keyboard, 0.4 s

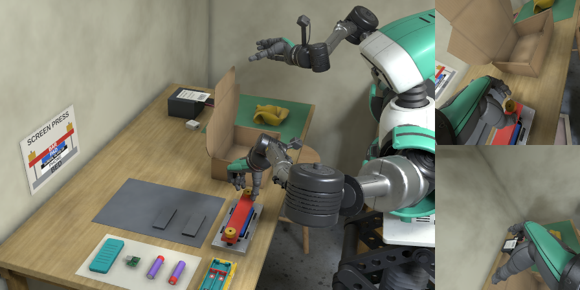R 127 467 1348, -92 30 27, 27 -4 96, 96, tips 15 -12 123, 21 106 124, 4 106 125, -13 107 122, -28 104 102. L 98 767 1054, 1 100 -1, 53 -2 -85, 44, tips 14 -17 125, 23 -76 126, 6 -76 125, -10 -40 66, -21 -39 60. Base. Camera 826, 1 51 86, 100 -2 0

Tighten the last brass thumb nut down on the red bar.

L> d2 r1 s5 q42 j1 x4 thumb 0 2 1 index 0 -1 0 middle 1 0 0 little 0 0 1
